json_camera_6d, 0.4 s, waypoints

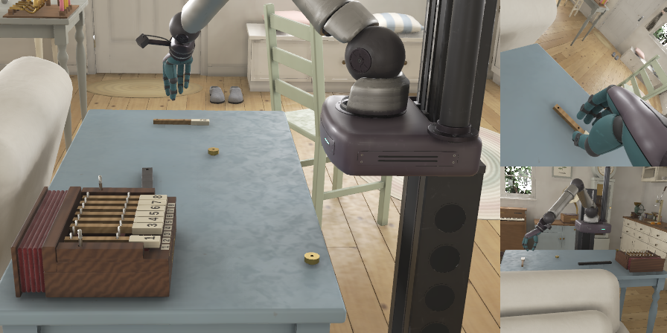R -210 -197 2005, -4 91 42, -26 -41 87, 20, tips 15 30 124, 21 64 125, 4 65 126, -13 64 121, -28 66 109. Base. Camera 1431, 2 -93 -36
{"arm": {"position": [-0.210, -0.197, 2.005], "rotation": [-0.966, 0.073, -0.249, -0.257, -0.413, 0.874], "gripper": 0.020, "thumb": [0.015, 0.030, 0.124], "index": [0.021, 0.064, 0.125], "middle": [0.004, 0.065, 0.126], "ring": [-0.013, 0.064, 0.121], "little": [-0.028, 0.066, 0.109]}, "base": [0.000, 0.000, 0.000]}

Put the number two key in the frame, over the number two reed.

{"arm": {"position": [-0.223, -0.156, 2.074], "rotation": [-0.974, 0.058, -0.220, -0.224, -0.421, 0.879], "gripper": 0.020, "thumb": [0.015, 0.029, 0.125], "index": [0.021, 0.065, 0.125], "middle": [0.004, 0.065, 0.126], "ring": [-0.013, 0.064, 0.121], "little": [-0.028, 0.067, 0.109]}, "base": [0.000, 0.000, 0.000]}
